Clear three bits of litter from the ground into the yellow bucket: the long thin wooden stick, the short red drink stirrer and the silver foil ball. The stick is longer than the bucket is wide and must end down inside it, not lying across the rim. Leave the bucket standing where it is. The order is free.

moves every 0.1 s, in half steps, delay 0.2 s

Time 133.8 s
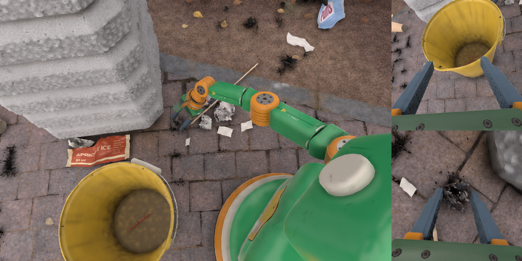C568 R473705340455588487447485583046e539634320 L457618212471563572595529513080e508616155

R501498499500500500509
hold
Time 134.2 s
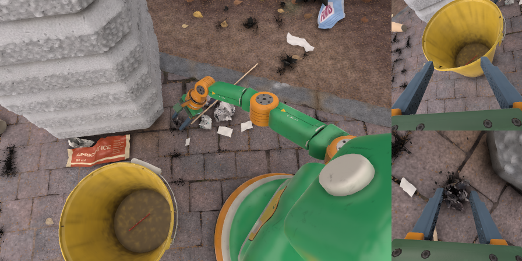C568 R473705340455588487447485583044e539634320 L457618212471563572595529513080e508616155

hold
hold
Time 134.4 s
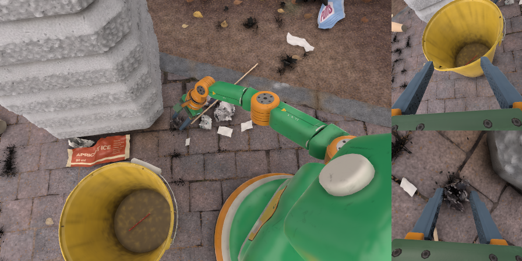C568 R473705340455588487447485583044e539634320 L457618212471563572595529513080e508616155

hold
hold
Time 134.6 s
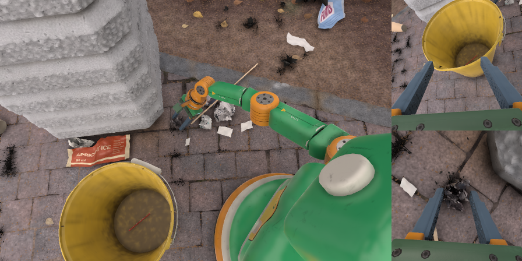C568 R473705340455589487446485583044e539634320 L457618212471563572595529513080e508616155

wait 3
R499476499
R497448497
R497420489499500501500
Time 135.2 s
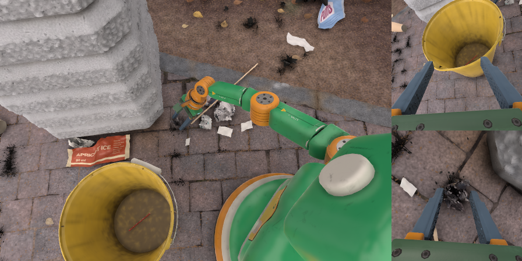C568 R473705340455588487446485583044e539634320 L457618212471563572595529513080e508616155

R494404477
R490396467497500503500
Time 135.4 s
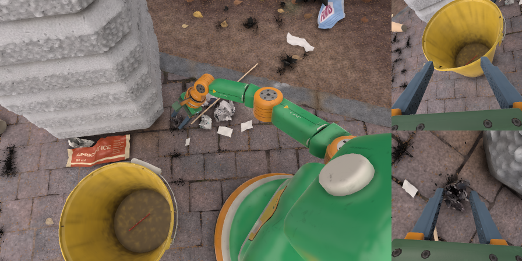C568 R473700340455589487447485583044e542632324 L457618212471563572595529513080e508616155

R486396460496500504500
R480400452494500503500
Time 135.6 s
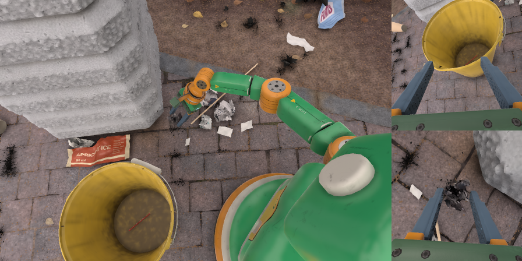C568 R472687337455588487447485584044e547625329 L457618212471563572595529513080e508616155

R479402445494500503500
R476406439493502504500
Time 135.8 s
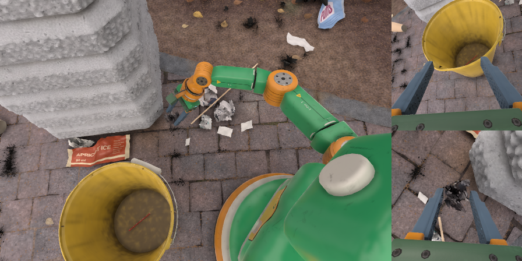C568 R470679334454588487448485584044e548623330 L457618212471563572595529513080e508616155

R475410435492502506500
R473414431493500507500
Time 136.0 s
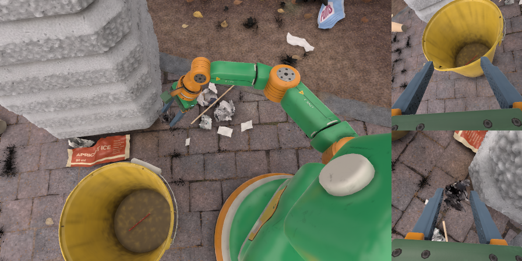C568 R468668329453587486448486584044e547618330 L457618212471563572595529513080e508616155

R473418425493500507500
R472422421492500508500
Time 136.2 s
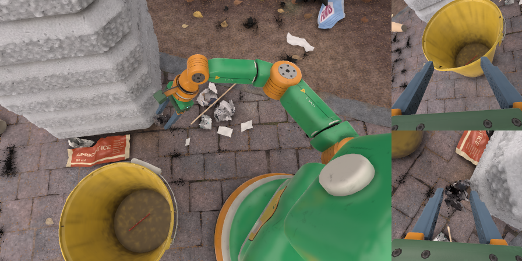C568 R465657320451585484450487585044e544612328 L457618212471563572595529513080e508616155

R470426419490500510500
R470430414490500510500
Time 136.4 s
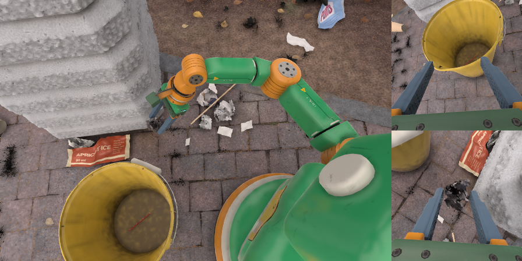C568 R462650314449584483450488586044e543610327 L457618212471563572595529513080e508616155

R470434411490500513500
R470442408490498513500
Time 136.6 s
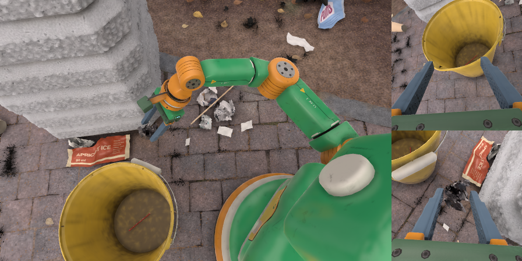C568 R459642306447582480451489586044e540607325 L457618212471563572595529513080e508616155

R469450404489498514500
R467466397487500513500
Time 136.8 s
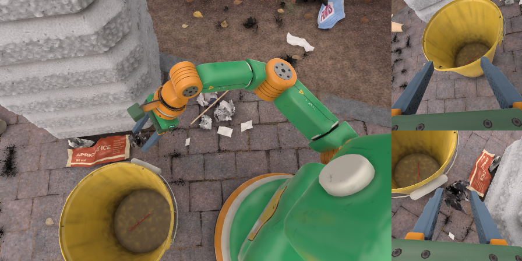C568 R455634294443579477452490587044e535602320 L457618212471563572595529513080e508616155

R467486397487500513500e470492462
R466516401490498510500
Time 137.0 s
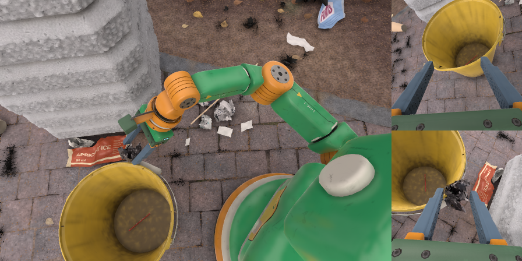C568 R453630286440576475452491587044e534601318 L457618212471563572595529513080e508616155

R466544410493498507500
R467568425496500504500
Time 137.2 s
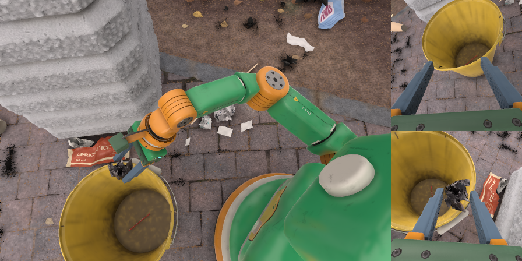C568 R449628275437573472452492588044e530600313 L457618212471563572595529513080e508616155

R472584441499500501500
R475596452500500497500
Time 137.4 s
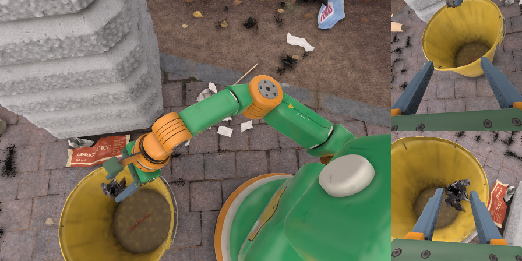C568 R446632265436571470452493587044e527602309 L457618212471563572595529513080e508616155

R477602463503502494500
R480600472504502493500
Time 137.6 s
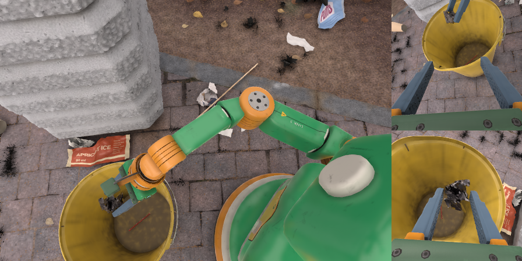C568 R443641258436570470452494587044e523606304 L457618212471563572595529513080e508616155

R483590480504502493500
R489572489503502494500
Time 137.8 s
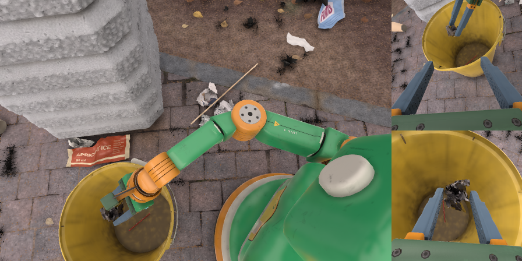C568 R440651254437572470452494587044e521610299 L457618212471563572595529513080e508616155

R493552493503500497522
R497528497
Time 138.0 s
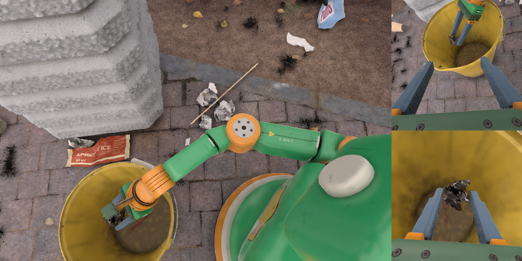C568 R438663251439574472452495588044e519617292 L457618212471563572595529513080e508616155

R500510500501500499500
hold
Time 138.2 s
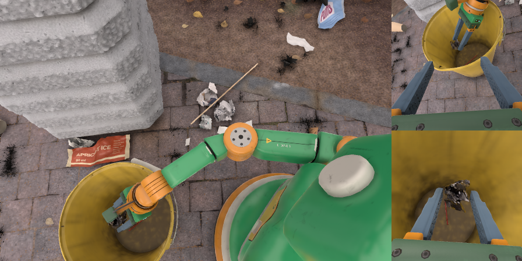C568 R437666250440575472452494588057e519618291 L457618212471563572595529513080e508616155

hold
hold
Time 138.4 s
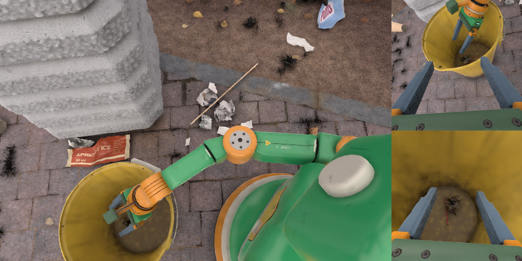C568 R437668250440575472452494588066e518619290 L457618212471563572595529513080e508616155

R506474503501498501500
R511446506501494501500
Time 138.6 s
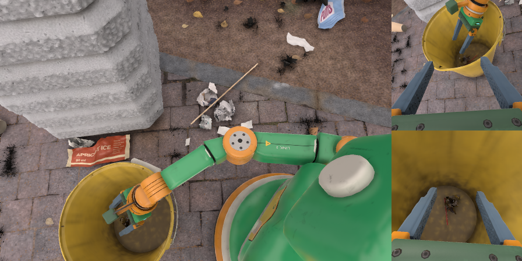C568 R437668250441576473452494588066e518619290 L457618212471563572595529513080e508616155

R518420510504490501500
R524404513507488501500
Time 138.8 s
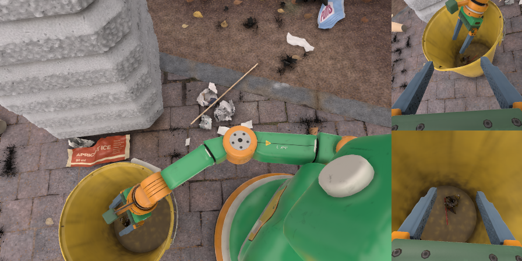C568 R438666250441576473452494587066e518618290 L457618212471563572595529513080e508616155

R531396520511488503500
R538398530513490501500
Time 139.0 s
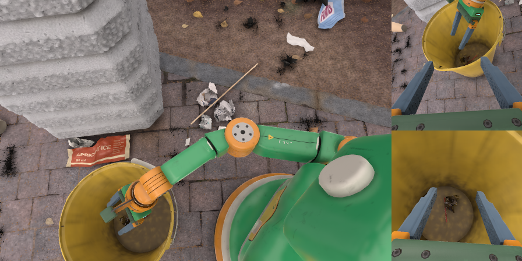C568 R440655252441576472448492585066e520610295 L457618212471563572595529513080e508616155

R547408544517492500500e523448534
R555420558520494497500e525456537
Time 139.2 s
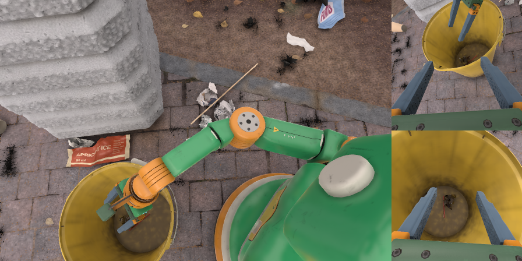C568 R442647253442576472446489583066e520607297 L457618212471563572595529513080e508616155

R562444574524498496500e533460544
R568470588527504493500
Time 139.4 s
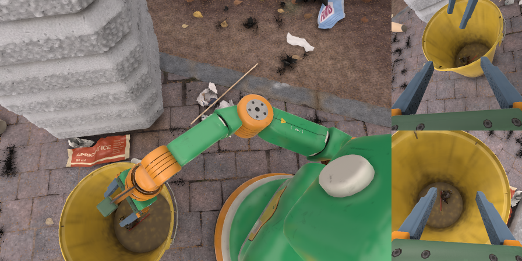C568 R447637258442578475443484581066e523601301 L457618212471563572595529513080e508616155

R571498593525506491500
R569520595523508489497
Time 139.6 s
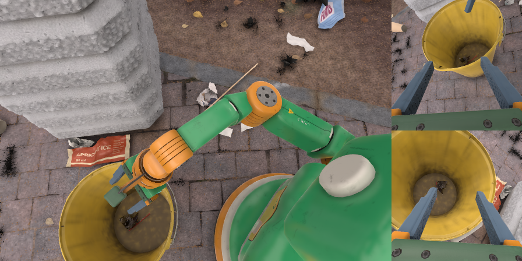C568 R453630265443580481442478579066e526597306 L457618212471563572595529513080e508616155

R567538595521510487500
R565548593518510487492
